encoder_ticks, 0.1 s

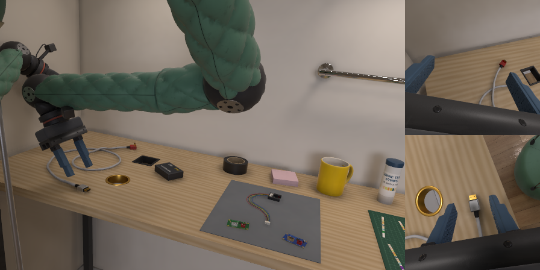R joints 52 9 -96 94 50 -112 9, 540 96 846, 1 -49 -87, -98 16 -10, 50. L joints 10 -3 20 104 34 -72 130, 807 323 974, 75 -37 -54, -47 -88 -5, 110. Torso joints 909. Camera -111 -427 1200, 91 28 -29, 32 -94 9
2639,2153,961,3113,2617,777,2155,50,2167,2008,2280,3236,2436,1225,3527,110,909

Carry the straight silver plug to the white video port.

2653,2141,941,3086,2653,782,2142,50,2168,2009,2280,3237,2436,1224,3528,110,907
